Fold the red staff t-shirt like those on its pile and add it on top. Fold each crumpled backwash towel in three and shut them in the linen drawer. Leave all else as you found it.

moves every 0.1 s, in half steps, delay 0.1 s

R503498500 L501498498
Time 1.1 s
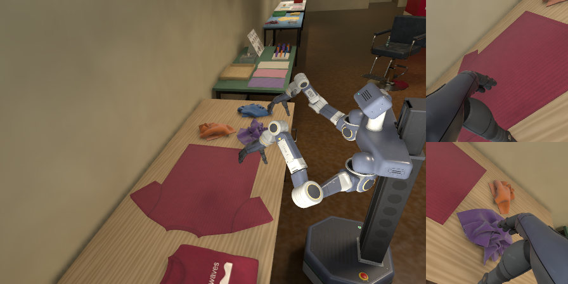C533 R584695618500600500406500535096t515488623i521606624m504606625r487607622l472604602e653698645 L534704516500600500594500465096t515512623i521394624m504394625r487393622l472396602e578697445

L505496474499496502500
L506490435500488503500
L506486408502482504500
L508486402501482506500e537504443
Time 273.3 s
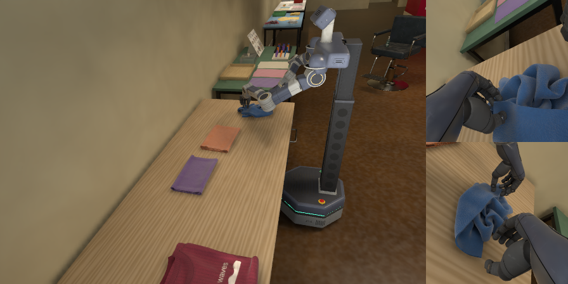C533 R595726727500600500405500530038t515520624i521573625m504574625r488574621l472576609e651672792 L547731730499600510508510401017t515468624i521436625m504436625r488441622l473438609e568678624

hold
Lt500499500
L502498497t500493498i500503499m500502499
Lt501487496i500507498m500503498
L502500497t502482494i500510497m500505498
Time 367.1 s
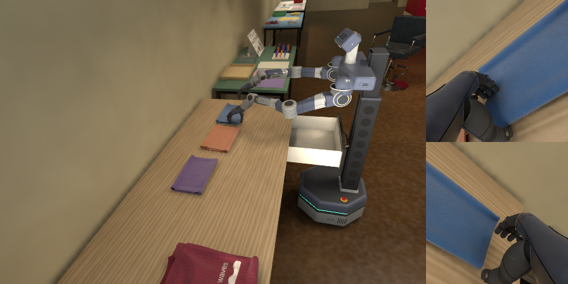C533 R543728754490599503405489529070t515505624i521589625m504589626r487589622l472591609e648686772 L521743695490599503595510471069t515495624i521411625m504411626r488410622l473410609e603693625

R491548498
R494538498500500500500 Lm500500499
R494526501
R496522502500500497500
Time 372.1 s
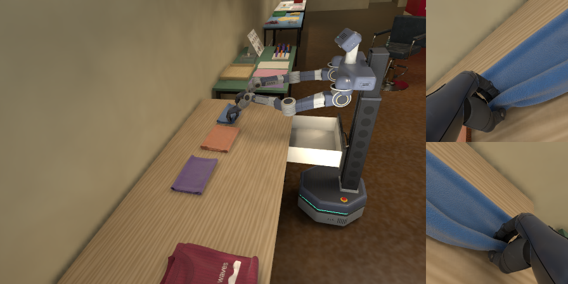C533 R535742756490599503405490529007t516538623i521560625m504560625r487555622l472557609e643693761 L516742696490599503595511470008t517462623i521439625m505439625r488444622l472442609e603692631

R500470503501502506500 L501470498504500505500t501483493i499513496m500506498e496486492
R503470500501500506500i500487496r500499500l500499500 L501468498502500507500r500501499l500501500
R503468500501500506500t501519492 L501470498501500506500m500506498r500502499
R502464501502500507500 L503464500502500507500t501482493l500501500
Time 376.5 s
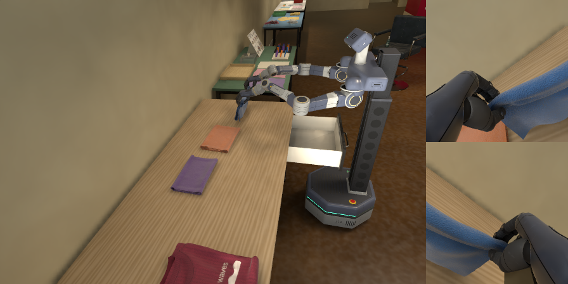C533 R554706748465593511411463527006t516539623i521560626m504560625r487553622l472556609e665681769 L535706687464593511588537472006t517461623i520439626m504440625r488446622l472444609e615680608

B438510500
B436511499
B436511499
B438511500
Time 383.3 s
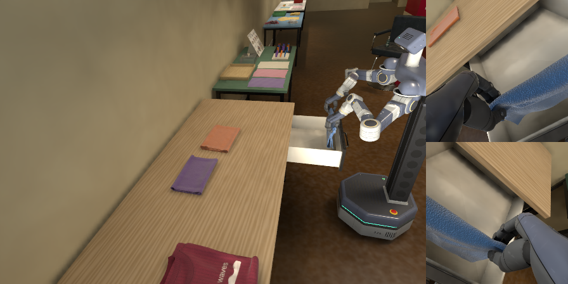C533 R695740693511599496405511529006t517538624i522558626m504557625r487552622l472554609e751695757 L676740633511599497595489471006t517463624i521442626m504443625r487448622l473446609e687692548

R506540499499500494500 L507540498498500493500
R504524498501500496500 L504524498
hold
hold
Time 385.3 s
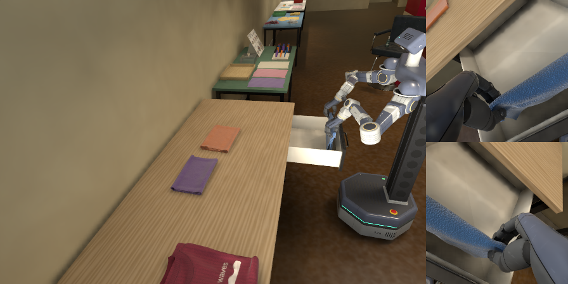C533 R696749693516599495406517529005t517538624i522558625m504557625r487552622l472554609e752700756 L677749632516599495594483471006t517463624i521442626m504443625r487448622l473446609e688697548

R496532502498500493500 L494534501499500494500
R494534501498500493500 L496532499499500494500
R493532502499500494500 L494532501498500496500
R488524503499500494500 L486526505498500496500
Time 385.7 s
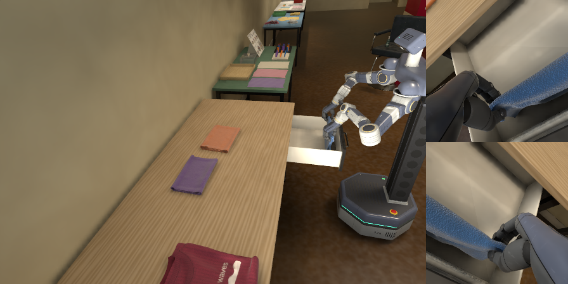C533 R694757694521598494407522529005t517537624i522558625m504557625r487552622l472554609e753702755 L676757633520598494593479471006t517463624i521442625m504443625r487448622l473446609e689700549

R478518506498500496500 L478518509498500493500
R474514508496500495500 L474512508498500493500
R474514508498498493500 L474512508499500494500
R474514508499500494500e482496494 L474514508499500494500e492498514
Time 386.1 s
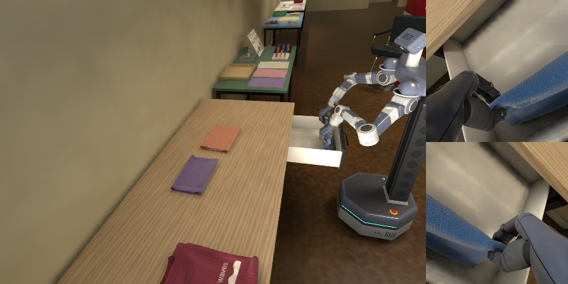C533 R689761695525596492408526529005t517537624i522558625m504557625r487552622l472554609e751704754 L671761634525596492592474471006t517464624i521442625m504443625r487448622l473446609e687701551

R474514508498500496500e483496492 L474514508499500494500e491496516
R474516508498500496500 L472518507498500496500
R473520510498500496500i498487495 L474522508498500496500
R473524510500500497500 L474522508500500497500
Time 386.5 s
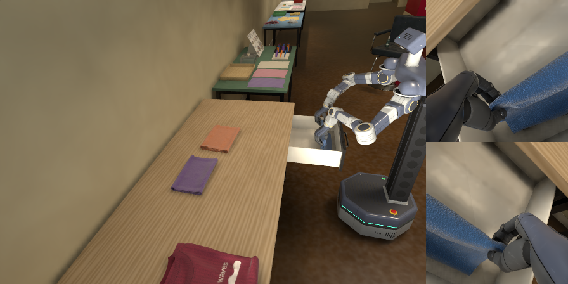C533 R683765697529595491409530528005t517537624i522558625m504557625r487552622l472554609e748704752 L665765636529595491591469472006t517464624i521442625m504443625r487448622l473446609e686701554

R474524508500500497500 L474522508500500497500
R474522508498500496500 L472524507498498496500
R474522508498500496500 L472522507500500497500
R477524508 L477522508500500497500
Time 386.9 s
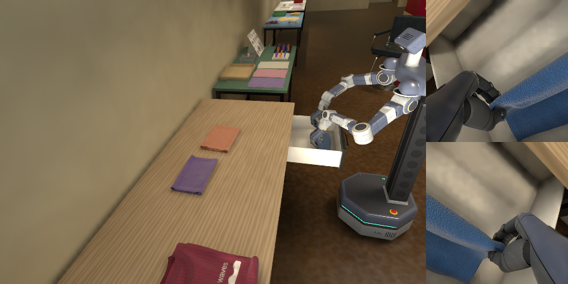C533 R677771699532594490410534528005t516537624i521558625m503557625r487552622l472554609e744706750 L658771638532594490590466472006t517464624i521442625m504443625r487448622l473446609e684704558

R478522506 L480522507
R480522507e486502489 L480522507e494504515
R481522506 L479522504e495504514
R481522506 L481522506e496506515
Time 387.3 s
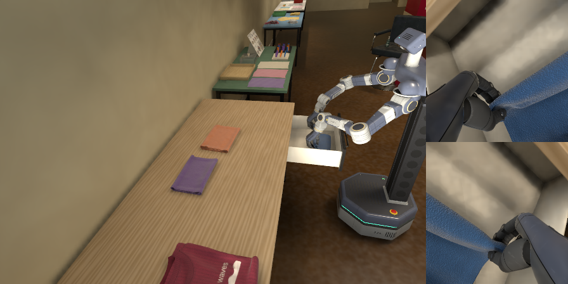C533 R672776701533594490410534527005t516537624i521558625m503557625r487552622l472554609e741707747 L653776640533594490590465472006t517464624i521442625m504443625r487448622l473446609e683705562

R481522506 L481524506
R482522507502500501500 L482522504502500504500
R485520506502500504500 L485518504
R488518503501500506500 L488518503501500506500
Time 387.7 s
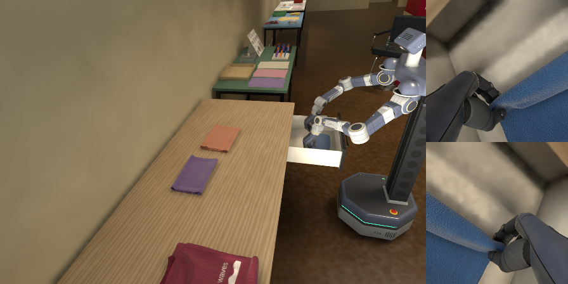C533 R668781702532594490410534528005t516537624i521558625m503557625r487552622l472554609e739708745 L649781641532594491590467472006t517464624i521442625m504443625r487448622l473446609e683707565

R488516503502500504500 L488516503501500506500
R493510502 L493510502
hold
L500500500
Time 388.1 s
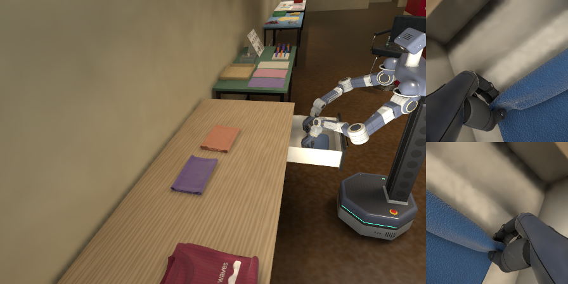C533 R665784703530595491409531528005t516537624i521558625m503557625r487552622l472554609e738710744 L647784642530595491591469472006t517464624i521442626m504443625r487448622l473446609e683709567

Li499514495
R500500500500500503500t502522491m501495498 Lt501479492i499513495
R497500500t500510496i500497499m501503500r500508501l499508502 L499500502500500503500t500490496i500504498m500497500r499492501l498492502
R496500502502500504500t499487501i500515501m500516501r500520502l498519503 L496500502502500504500t498512500i500486500m500484501r500481501l497478503
R494498501501500506500t499472500i500524500m500528500r499531500l499528501 L494500501502500507500t498527500i500477500m500472500r500471500l499468500
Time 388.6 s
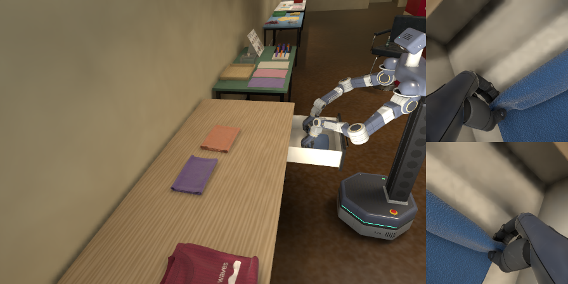C533 R665784703529595491409530528006t516537624i521559625m504558625r487553622l472555610e739710744 L646784642529595491591470472007t517464624i521441626m504443625r487447622l472445610e683709567

R494498501501500506500t499469500i500526499m500525500r501524499l501525499 L494500501t498531501i500473500m500475500
R494498501501502506500t500477499l502516498 L496498502502500504500t499525499i500481499r501487499l502486497
R496500502502502504500t500491500i500507500r501508499l502509498 L496498502501500506500t500509500i500492500r500491499l502494498
R496500502502500504500i500501500m500501500 L494498501501500506500t500501500i500499500
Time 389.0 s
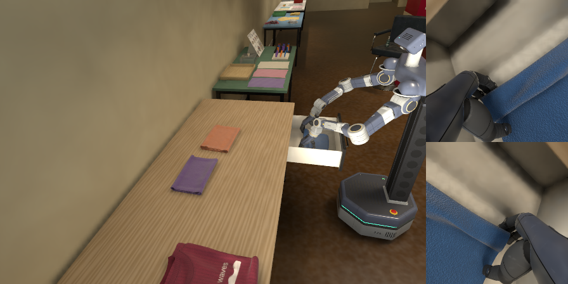C533 R663784703525596492408526528062t515508624i521585625m504586625r488583622l471585610e739711744 L644784642526596492592473471063t515492625i521414626m504415625r487419622l471414610e684709566

R494498501501500506500t500501500 L495498504502500504500i500501500
R494498501501500506500t500501500r500501500 L493498502504500505500t500498500r500498500
R496500502501500506500 L494500501502500507500
R496500502502500504500 L496500499501500506500
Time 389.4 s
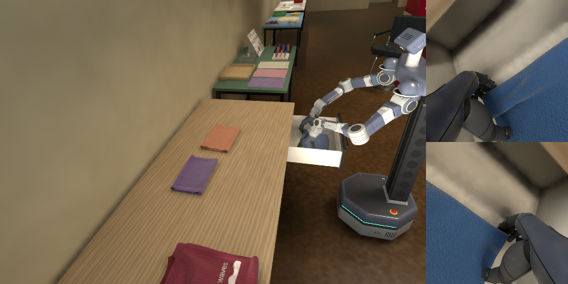C533 R661784704522597493407523529065t515507624i521586625m504587625r488587622l473589609e739711744 L643784643522597494593477471065t515494624i521413625m504413625r487413622l473411609e684710566

R494498501502500504500 L496498502501500506500
R493498502502500507500 L495498504502500504500
R495500504502500507500 L494500501502500504500e498498503
R496500502501500506500 L494500501501500506500e498498503
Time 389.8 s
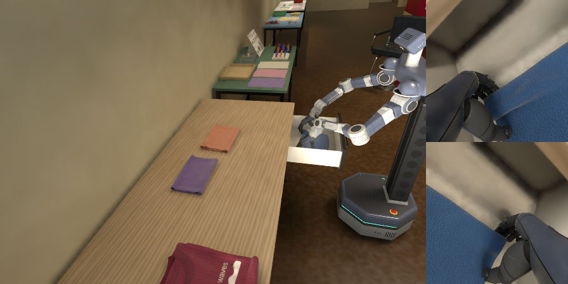C533 R660784704518598494406519529065t515507624i521586625m504587625r488587622l473589609e740712744 L641784644518598495594481471065t515493624i521413625m504413625r487413622l473411609e684710566

R494500501502500504500 L494498501501500506500e499498502
R494498501502500504500 L496498502502500504500
R494498501501500506500 L494498501501500506500
R496500502501500506500e497496500 L494500501501500506500
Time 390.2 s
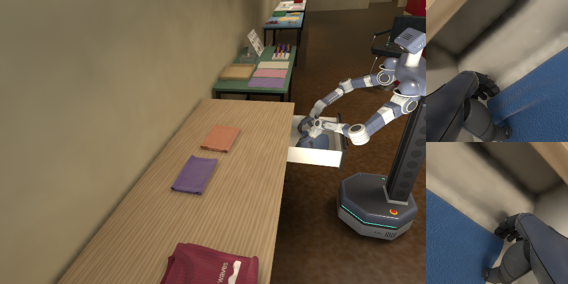C533 R658785705515599496406515529065t515507624i521586625m504587625r488587622l473589609e740712743 L640784644515599496594484471065t515493624i521413625m504413625r487413622l473411609e684710566

R496500502502500504500 L496500502502500504500
hold
hold
hold
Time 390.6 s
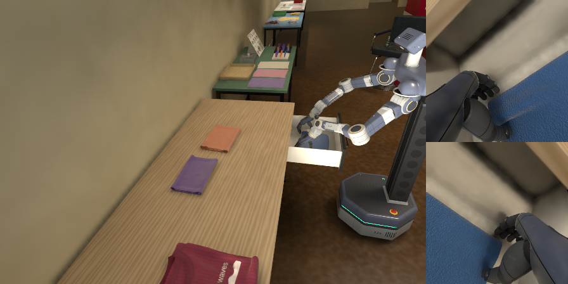C533 R657785705512599497405512529065t515507624i521586625m504587625r488587622l473589609e739711743 L638785644512599496595487471065t515493624i521413625m504413625r487413622l473411609e684710566

R503486500500500503500t500495500i500505500m500505500r500505500l500505498 L503486500500500503500t500505500i500495500m500495500r500495500l500496499
R504472498 L504472501
R504466498500500503500 L506466499502500504500
R505468496500500503500 L504468498l500499500
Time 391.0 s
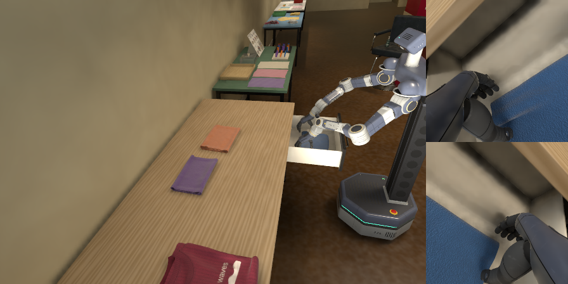C533 R657781705511599497405511529073t515503624i521591625m504591625r488591622l473591608e740711744 L639781644511599497595489471073t515497624i521409625m504409625r487409622l473407608e684709565

R505470496502500504500l499502499 L506470499500500503500l500499500
R506466499 L506466499500500503500e494482495
R503446500502500504500 L503446500501500506500e492474491
R501426498502500507500e498466516 L500426500502500507500e491468488
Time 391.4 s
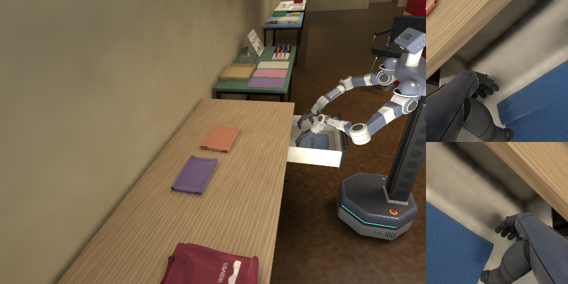C533 R658774705508600498405508530074t515502624i521591625m504591625r488592622l473590609e741709746 L639773644508600498595492471074t515498624i521408625m504408625r487408622l473406608e684707563

R501416498501500508500e498462516 L500416500502500507500e491464488
R500416500502500507500e499464514 L503416500502500507500e492464491
R500416500502500507500e496464512 L501416498502500507500e493464492
R497418500502500507500e496464509 L497418500502500507500e492464494
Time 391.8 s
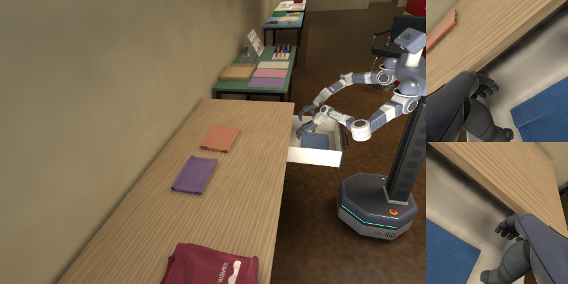C533 R657756705502600500405502530075t515502624i521591625m504591625r488592622l473590609e741701750 L639755644502600500596498471074t515498624i521408625m504408625r487408622l473406608e682699560

R488430503502500507500e492468504 L486430505502500507500e489466502
R477442508502500507500 L477442508501500506500e490472507
R470446510501500506500 L470446510501500506500
R468446509502500507500 L470446510501500508500
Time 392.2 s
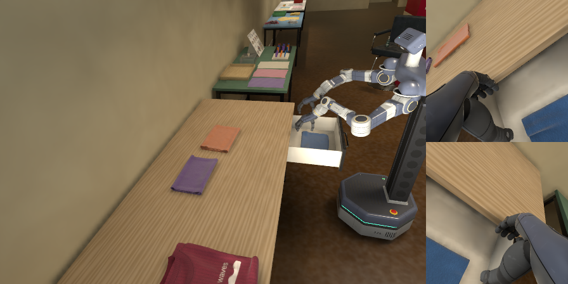C533 R653741706497600501405496530075t515502624i521591625m504591625r488592622l473590609e740694751 L635741646497600501596503471074t515498624i521408625m504408625r487408622l473406608e680692559

R471446509502498507500 L471446509503500510500
R470448510501500508500 L468448509504500508500
R458460513501500508500e480478490 L458460513502500507500e490478520
R442472517502500507500 L444472518502500507500e488482526
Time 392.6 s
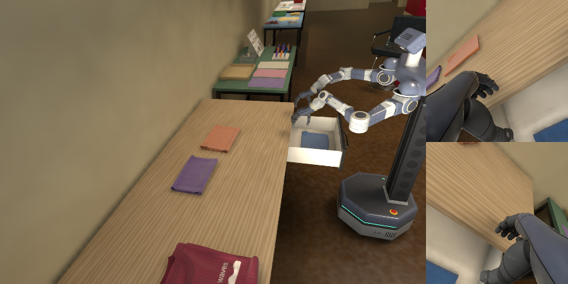C533 R646730708491600502405491530075t515502624i521591625m504591625r488592622l473590609e737689750 L627729648491600503595509471074t515498624i521408625m504408625r487408622l473406608e679687562

R436476519502500507500 L438476519502500507500e487488535
R442478517502500507500 L442478517502500507500e489490532
R467486511 L466486509e493498522
R492494504500500503500 L490494503e497504510
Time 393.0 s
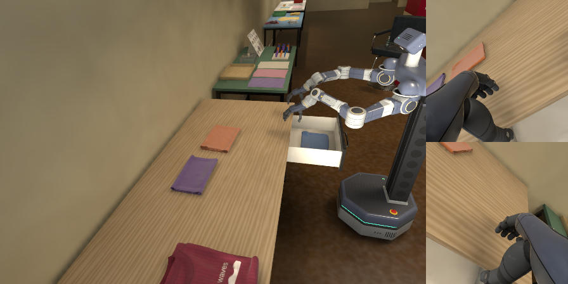C533 R632725712488599504405487529075t515502624i521591625m504591625r488592622l473590609e731685746 L614725652487599504595513471074t515498624i521408625m504408625r487408622l473406608e676684568

Le499504504
hold
hold
hold
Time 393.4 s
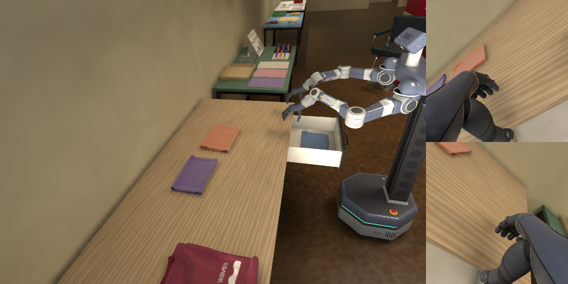C533 R632725713487599504405486529075t515502624i521591625m504591625r488592622l473590609e731685746 L613725652487599504595514471074t515498624i521408625m504408625r487408622l473406608e676684569

hold
B501501500
B506506500
B513512500
B519518500
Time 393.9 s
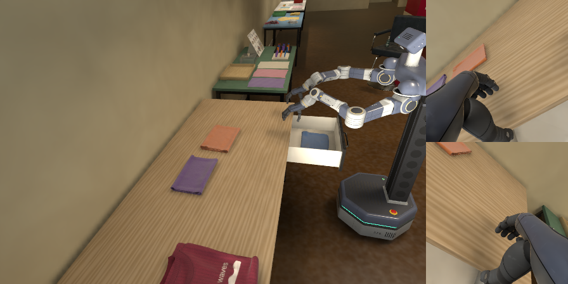C533 R631725712486599504405486529075t515502624i521591625m504591625r488592622l473590609e729685745 L613724652487599504595514471074t515498624i521408625m504408625r487408622l473406608e675684568

B525524500
B531530500
B535535500
B539538500
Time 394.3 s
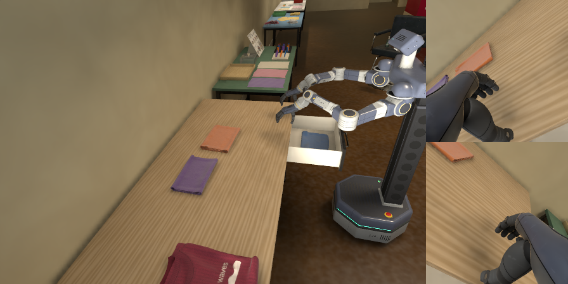C533 R618725706487599504405486529075t515502624i521591625m504591625r488592622l473590609e716685739 L599725645487599504595514471074t515498624i521408625m504408625r487408622l473406608e661684562

B543541500
B546544500
B548547500
B550548500
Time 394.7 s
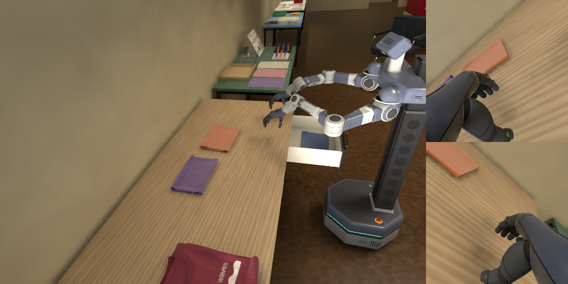C533 R595725694487599504405486529075t515502624i521591625m504591625r488592622l473590609e693685727 L576725634487599504595514471074t515498624i521408625m504408625r487408622l473406608e638684550

B550548501
B549547501
B547546500
B545543500
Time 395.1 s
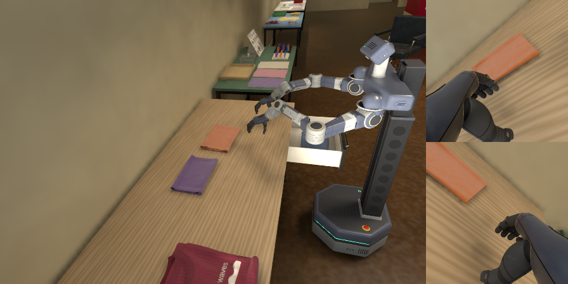C533 R567725680487599504405486529075t515502624i521591625m504591625r488592622l473590609e666685714 L548725619487599504595514471074t515498624i521408625m504408625r487408622l473406608e611684536

B541540500
B537536500
B533532500
B528527500
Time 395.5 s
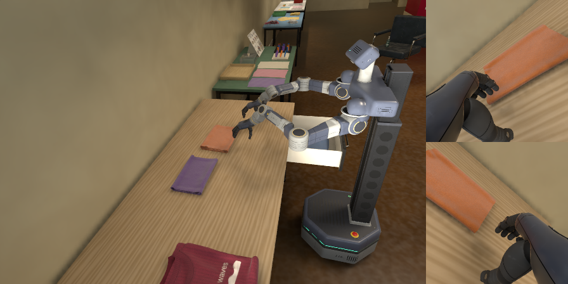C533 R544725668487599504405486529075t515502624i521591625m504591625r488592622l473590609e643685702 L525725608487599505595514471074t515498624i521408625m504408625r487408622l473406608e588684525

B523522500
B517516500
B510509500
hold
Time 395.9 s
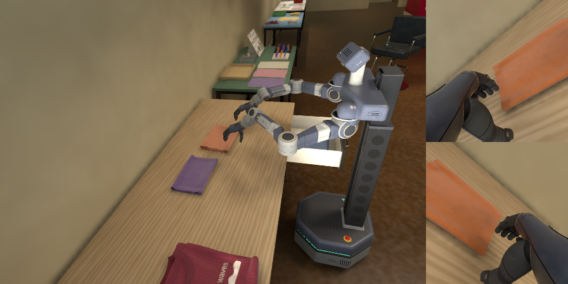C533 R531725662487599504405486529075t515502624i521591625m504591625r488592622l473590609e630685696 L512725601487599505595514471074t515498624i521408625m504408625r487408622l473406608e575684518

hold
hold
hold
hold
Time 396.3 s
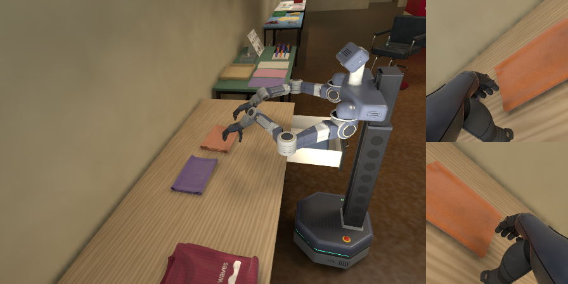C533 R531724662487599504405486529075t515502624i521591625m504591625r488592622l473590609e629685695 L512724601487599504595514471074t515498624i521408625m504408625r487408622l473406608e574684518

R485514504500502500500 L482516504500502500500
R476528509500504497500 L466528512498504499500
R472536511500504497500 L461536516500504497500
R469534512498504499500 L461534516500504497500
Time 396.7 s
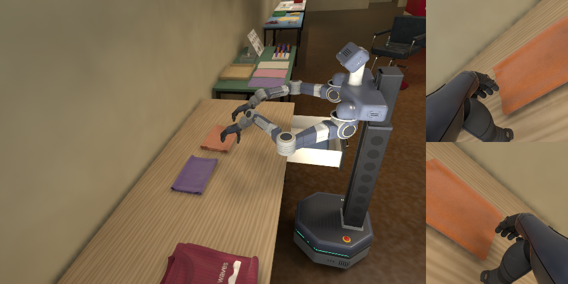C533 R527728663488599504406487530075t515502624i521591625m504591625r488592622l473590609e627686693 L508728602488599504594513469074t515498624i521408625m504408625r487408622l473406608e574686521

R468532509500504500500 L460534513498504499500
R471530509501504498500 L463532513500504500500
R482528507 L476528509500502500500
R492522504498502499500 L489522504e498504519
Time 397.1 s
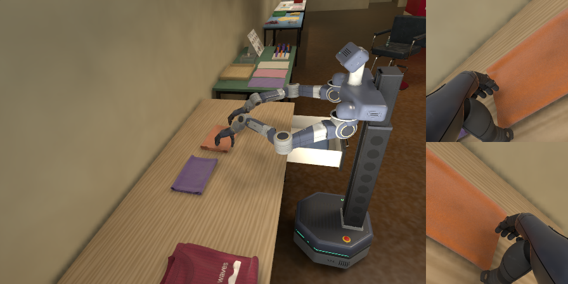C533 R520736665490599504406489533075t515502624i521591625m504591625r488592622l473590609e622690688 L499736606490599504594511466074t515498624i521408625m504408625r487408622l473406608e573689529

R495520504 L496520502501500498500
R496518502500500500500 L497518500500500497500
R499516502e493502492 L500516500
R501514498 L500512500
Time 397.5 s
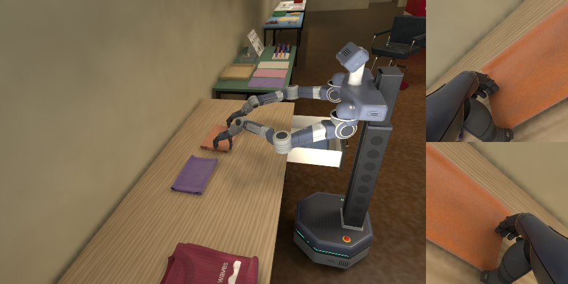C533 R518741666491600503406490534075t515502624i521591625m504591625r488592622l473590609e621692686 L497741607492600503594509466074t515498624i521408625m504408625r487408622l473406608e573691532

R501510498500500500500 L503512500
R503512500 L503512500
L503510500
Ri500501500
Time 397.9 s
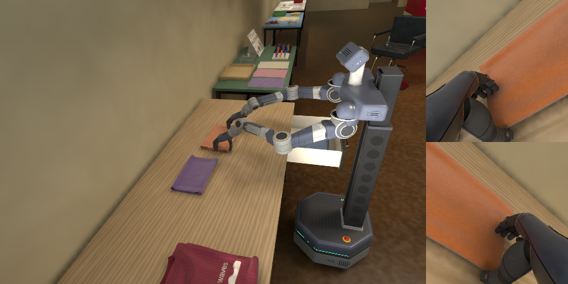C533 R518743666491599504406490534075t515502624i521591625m504592625r488592622l473590609e621692686 L497743607491600504594510466074t515498624i521408625m504408625r487408622l473406608e573692532

hold
Lt501501500
Rt500504500i500496500m500496500r500496500l500497500 Lt501495500i500504500m500504500r500504500l500503501
R499506502t500512500i500488500m500488500r500488500l500489500 L500508500t500488500i500512500m500512500r500512500l500510502
R496506502i500488500r500488500 L496508502t500487500i500512500l500511501
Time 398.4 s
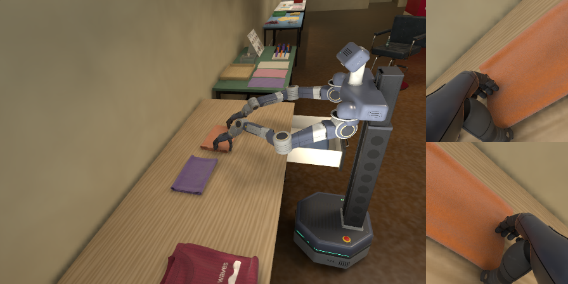C533 R518743666491600504406490534073t515502624i521591625m504591625r488590622l473587610e621692686 L496743607491600504594510466073t515497624i521409625m504409625r487410622l473408608e573692532

R494506501t500512500i500488500m500488500r500488500 L494506501t500488500i500513500m500512500r500512500l500513500
R496506502t500511500i500489500m500489500r500495500l499499499 L496506502t500490500i500512500m500512500r500505500l500505500
R496506502t500507500i500496500m500498500r500497500 L497508500t501494500i500504500m500502500l500502500
R496506502t501515498i500491499m500496499r500497500l500497500 L497508500t501485498i500508499m500504500r500503500l500502500
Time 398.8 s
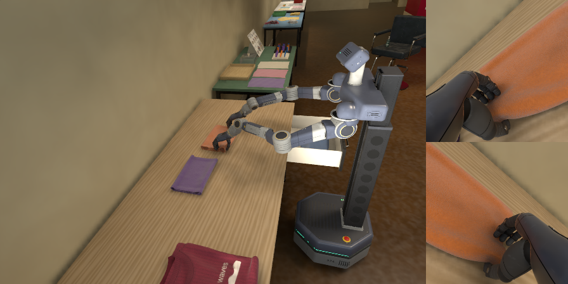C533 R516743667490599504406490534046t515517624i521578625m504578625r488577622l473579609e620692685 L494743608490599504593510466046t515483624i521422626m504422625r487423622l473421609e573692534

R496506502t502522495i500487498m500493499r500494500l500495500 L497508500t502478495i500512498m500506499r500505500l500505500
R496506502t502521495i500487498m500493499r500494500l500495500 L497508500t501479495i500513498m500507499r500505500l500505500
R496506502t501515496i500487498m500493499r500493500l500494500 L497508500t501485496i499513498m500507499r500506500l500506500
R497506500t500504500i500491499m500495500r500494500l500494500 L497506500t500496499i500508499m500505500r500506500l500506500
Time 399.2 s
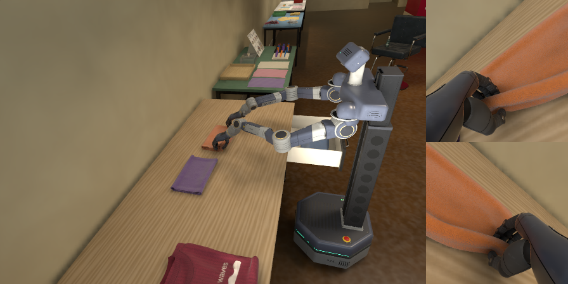C533 R515743667490599504406489534019t517537621i521570624m504571624r488572622l472574609e619692684 L493743608490599504593510466019t517463621i521430624m504428623r487427622l473426609e573692535

R497506500t499498502i500494500r500494500l500494500 L497506500t499502502i500505500m500504501r500506500l500506500
R496506502t499495502i500496500m500498501l500495500 L496508499t498506502i500502500r500505500
R496506502t499496501m500498501r500496500l500496500 L494508501t498506502l500503500
R496506502t499497501r500496500l500496500 L494508501m500501501r500503500l500503500
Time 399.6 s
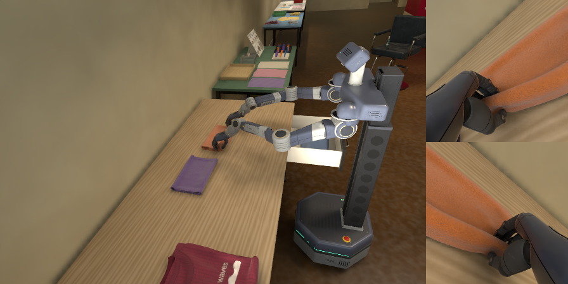C533 R513743668490599504406490534018t516533623i521566624m504567624r488565622l472567609e618692682 L492743609491600504593510466018t517467622i521435624m504432624r487434622l472432609e573692537

Rt499498501i500500501 Lt499503501i500499501
Rt499498501 Lt499503501i500498501m500498501
Rr500499500l500499500 Lr500501500l500501500
Rm500500501r500499500l500499500 Lr500501500l500501500
Ri500501500
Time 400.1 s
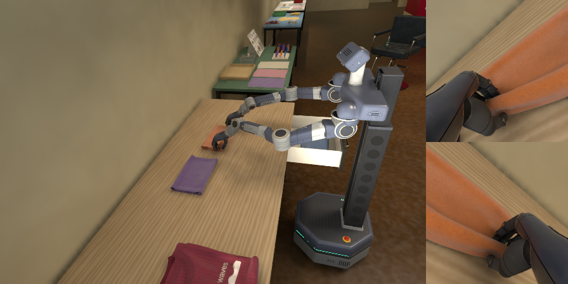C533 R513743668490599504406490534021t515528624i521564625m504565625r488561622l472563609e618692682 L491743609491600504593510466021t516471624i521436624m504434623r487437622l472435609e572691538

R500508500t500506498i500498499m500498500r500499500l500499500 Lt500495499i500500501m500500501
R499508502t501514496i500493498m500496499r500499500 L498508499t501487497i500504500m500502501
R499508502t502522493i500490498m500495499 L497508500t502480494i500508498m500504500
R499506502i500491498 L497508500t501481494i500508498m500504500r500502500l500502500
R498508503i499491498m500496499r500499500l500499500 L497508500t501484494i500508497m500504499r500503500l500503500
